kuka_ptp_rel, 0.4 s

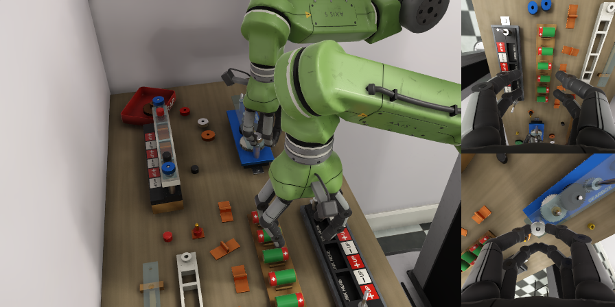R joints -13 -21 40 81 135 126 -87, 411 -122 88, 0 0 -100, -57 -82 0, 17, tips 18 -16 146, 18 17 146, -18 5 145, -18 -4 145. L joints -5 -22 50 82 125 142 -50, 426 165 150, 0 0 -100, 100 0 0, 55, tips 18 36 146, 18 -36 146, -18 -36 147, -18 36 146. Torso joints 834. Base. Camera 587 585 683, -11 -74 -66, -98 17 -3

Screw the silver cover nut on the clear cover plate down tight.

R: PTP_REL {A1 -0.40, A2 5.91, A3 -6.21, A4 1.35, A5 -1.25, A6 2.18, A7 47.81}
R: GRIP(2.0)
L: PTP_REL {A1 0.00, A2 -0.10, A3 0.04, A4 0.10, A5 -0.01, A6 0.02, A7 -0.01}
L: GRIP(55.9)
